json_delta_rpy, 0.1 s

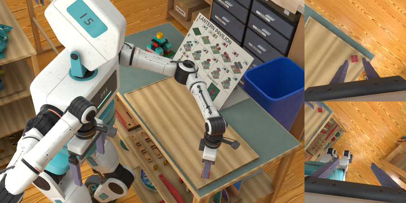R 240 -259 1063, 0 0 -100, 0 -100 0, 128. L 550 85 806, 0 0 -100, 18 -98 -1, 55. Base. Camera 727 -908 2146, -28 65 -70, 91 42 3

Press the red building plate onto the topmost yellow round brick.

{"left": {"position": {"x": 0.2, "y": 0.0, "z": -1.4}}}
